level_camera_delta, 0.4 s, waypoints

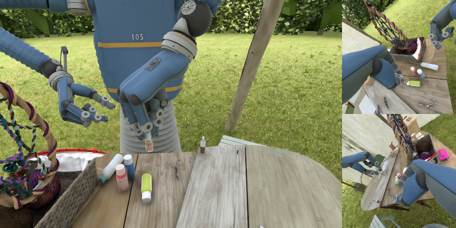R -254 312 638, 92 40 -1, -13 28 -95, 23, tips 26 41 197, 28 109 199, 11 70 119, -18 65 106. L -72 282 447, 1 100 -1, 82 0 57, 1, tips 26 -54 197, 30 -91 200, 11 -72 101, -18 -69 90. Camera 491, -1 46 89, 100 2 0

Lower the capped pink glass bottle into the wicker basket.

R497501501501499500501t500500500i500500500m500501500r500500500 L417496455497441509499t504477493i504522492m500500500r500501501
